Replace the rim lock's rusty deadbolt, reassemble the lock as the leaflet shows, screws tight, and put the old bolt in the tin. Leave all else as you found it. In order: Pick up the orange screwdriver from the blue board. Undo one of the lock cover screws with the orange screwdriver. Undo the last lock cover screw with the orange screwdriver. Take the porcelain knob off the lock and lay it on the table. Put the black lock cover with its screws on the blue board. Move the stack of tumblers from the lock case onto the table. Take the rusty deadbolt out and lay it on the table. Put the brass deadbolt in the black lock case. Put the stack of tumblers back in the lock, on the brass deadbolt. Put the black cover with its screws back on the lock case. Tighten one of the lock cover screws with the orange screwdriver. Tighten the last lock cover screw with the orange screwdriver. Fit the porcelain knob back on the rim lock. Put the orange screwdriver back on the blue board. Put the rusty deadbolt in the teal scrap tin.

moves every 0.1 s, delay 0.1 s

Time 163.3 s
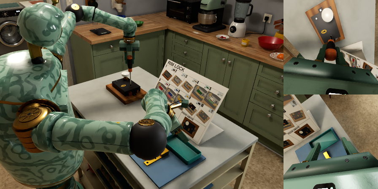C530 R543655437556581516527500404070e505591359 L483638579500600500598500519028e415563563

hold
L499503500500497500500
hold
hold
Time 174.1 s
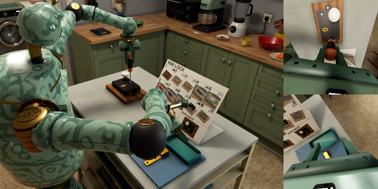C530 R543654437556581516527500404070e505590359 L483638579500600500596500529028e416562563

L499500501500503500500
L499497501500510500500
L499496501500529500500
L499498500500547500500
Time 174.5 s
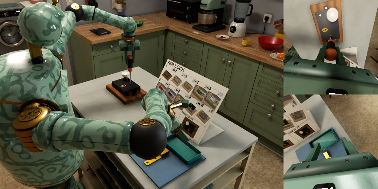C530 R543655437556581516527500404070e505590359 L483637580500600500600500507028e415564564

L499500500500555500500
L499500501500556499500
L500499501500556499500e495518509
L500499500500557500500
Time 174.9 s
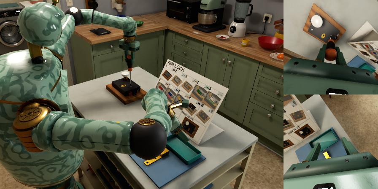C530 R543655437556581516527500404070e505590359 L483637580500600500571500430028e412571568

L500499500500557500500
L500499500500556499500
L500500500500556499500
L500500500500556500500e500512504
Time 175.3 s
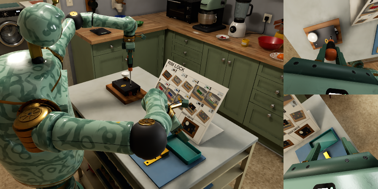C530 R543654437556581516527500404070e505590359 L483637580500600500493500400028e412576570

L501499500500556500500
L501499500500556499500
L500500499500557499500
L500499499500557499500e500511503
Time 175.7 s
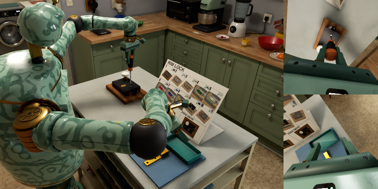C530 R543655437556581516527500404070e505590359 L484637580500600500419500441028e412580571

L500499499500556499500
L500500500500555499500
L500499499500556499500e501500500
L500499498500557500500
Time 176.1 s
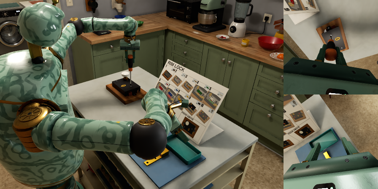C530 R543655437556581516527500404070e505590359 L484637580500600500402500522028e412583572

L500499498500557499500e500496499
L499500499500556499500
L499499499500556499500
L499500499500553499500e500499500
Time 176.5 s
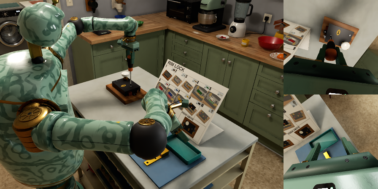C530 R543655437556581516527500404070e505590359 L484637579500600500453500588028e412583572

L499502499500533500500
L499503499500507500500
L500503500500478500500
L500502501500454500500
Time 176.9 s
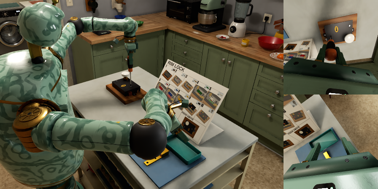C530 R543654437556581516527500404070e505590359 L484638579500600500467500594028e412581571

L500502501500443501500e501494498
L500502501500441501500
L500502501500442501500
L499502501500442500500
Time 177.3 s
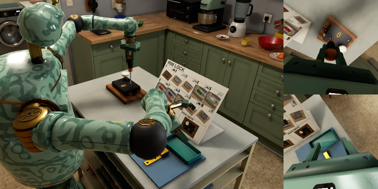C530 R543655437556581516527500404070e505590359 L484638580500600500407500537028e413578570

L499502501500441500500e500496499
L499502501500441501500
L499503501500441501500
L499503501500442501500
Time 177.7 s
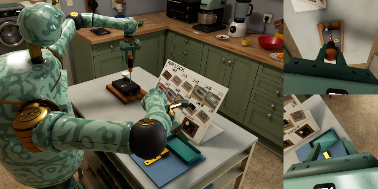C530 R543654437556581516527500404070e505590359 L484638580500600500413500452028e413574569

L499503501500442501500
L499503501500441501500
L498503500500441501500e503488494
L498503500500441501500
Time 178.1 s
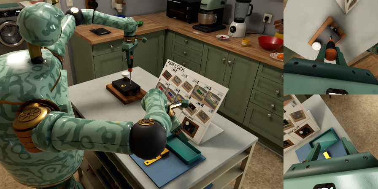C530 R543655437556581516527500404070e505590359 L484638580500600500481500402028e414568566

L498503500500442501500
L499503500500442501500e504491494
L499503500500442501500e502497498
L499503500500441501500e501500500
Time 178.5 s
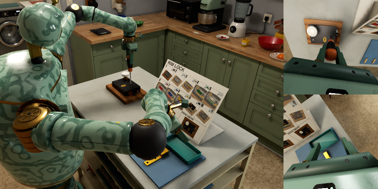C530 R543655437556581516527500404070e505590359 L483637580500600500563500422028e415563564

L499503500500441501500e501499499
L499503500500442501500e501500500
L499503499500441501500e500502501
L499503500500445501500e501501500
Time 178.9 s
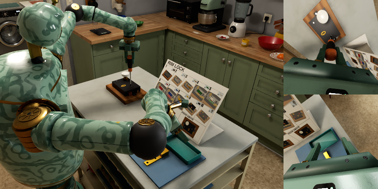C530 R543655437556581516527500404070e505590359 L483637579500600500600500499028e415563563

L499503500500466501500
L499503500500488500500
hold
hold
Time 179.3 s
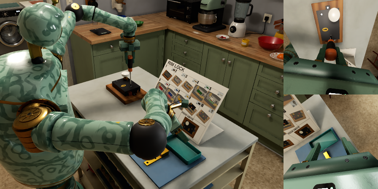C530 R543654437556581516527500404070e505590359 L483637579501600500596499528028e415562563

L499500501500503501500
L499497501500510501500
L499496500500529500500
L498498500500548500500
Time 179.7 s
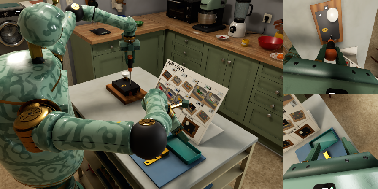C530 R543655437556581516527500404070e505590359 L483637579500600500600500507028e415564564

L499499500500556500500
L500500501500556499500e495518510
L500500501500556499500
L500499501500556499500
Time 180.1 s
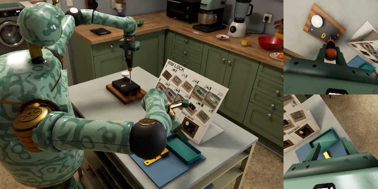C530 R543655437556581516527500404070e505590359 L483637580500600500571500429028e412571568

L500499500500556500500
L500499500500556500500e499513505
L500499500500557499500
L500500500500556499500
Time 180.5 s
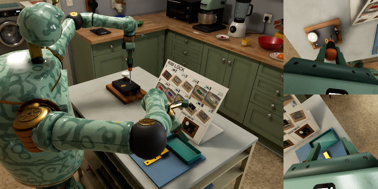C530 R543655437556581516527500404070e505590359 L483637580500600500493500400028e412577570

L501500500500556500500
L501499500500556500500e500512503
L501499499500556499500
L500500499500556499500
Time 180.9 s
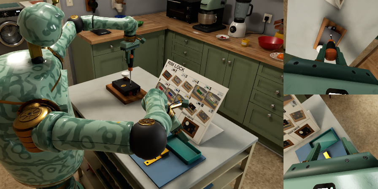C530 R543655437556581516527500404070e505590359 L484637580500600500420500440028e412581571

L500499499500556499500
L500499499500556499500
L500500499500557499500e501499500
L500500499500557500500
